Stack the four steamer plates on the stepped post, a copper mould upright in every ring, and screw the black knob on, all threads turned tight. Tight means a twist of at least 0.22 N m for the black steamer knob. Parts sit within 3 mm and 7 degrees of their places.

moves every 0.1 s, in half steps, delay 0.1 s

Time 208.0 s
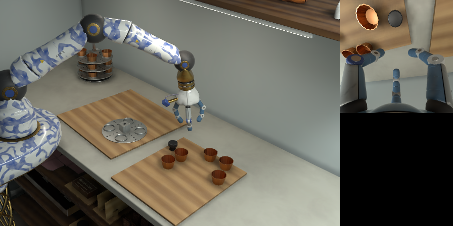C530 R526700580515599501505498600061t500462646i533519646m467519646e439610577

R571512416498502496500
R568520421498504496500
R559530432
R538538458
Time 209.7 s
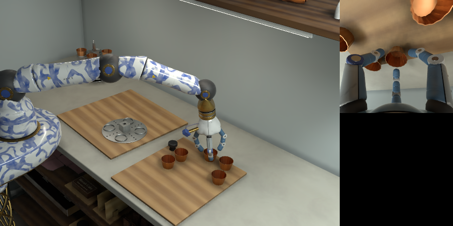C530 R543717558516599500507499600061t500462646i533519646m467519646e453639561

R500500500
hold
Rt500502500i498499500m502499500
Rt500508500i494496500m507496500
Rt500512500i490495500m510494500
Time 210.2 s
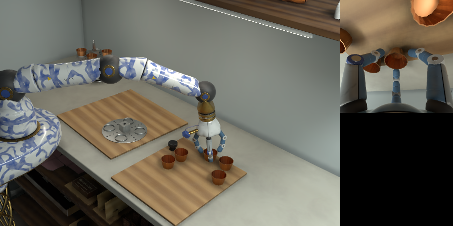C530 R543718558516599500507499600058t500463646i532519646m468519646e453639561

Rt500512500i491495500m510494500
Rt500501500i499500500m501499500
Rt500503498i495497498m505497497
Rt500507497i490493496m511494495
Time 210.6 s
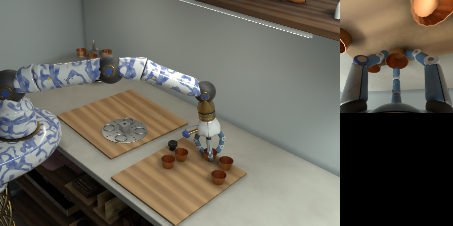C530 R543717558516599500507499600045t500470647i527516647m473515647e453639561

Rt500510496i487492495m514493495
R500496500m512493495
R499478502m511494496
R494460508500498500500
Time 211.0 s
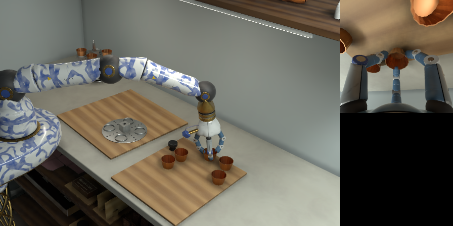C530 R543717558516599500507499600042t500471646i526515646m475514646e453639561

R476454540500492500500
R460460572500486500500e470422555
R449464591499482502500e463422562
R446466594499482502500
